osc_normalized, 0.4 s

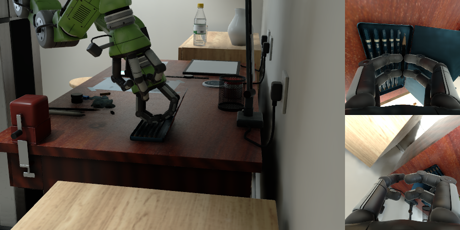R 497 -539 143, 31 0 -95, -72 65 -24, 0, tips 0 0 147, 18 11 108, -18 12 108, -18 -12 108. L 501 -329 19, 41 -10 -91, 91 7 40, 2, tips 18 10 130, 18 -8 130, -18 -9 130, -18 9 130. Camera 705 -1431 376, -16 94 -29, 99 17 1

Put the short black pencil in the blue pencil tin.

[0.000, 0.000, 0.000, 0.000, 0.000, 0.000, 1.00, 0.000, 0.000, 0.000, 0.000, 0.000, 0.000, 0.000, 0.000, 0.000, 0.000, 0.000, 0.000, 0.001, 0.000, -0.012, 0.000, 0.000, 0.000, 1.00, 0.000, 0.000, 0.000, 0.000, 0.000, 0.000, 0.000, 0.000, 0.000, 0.000, 0.000, 0.000]
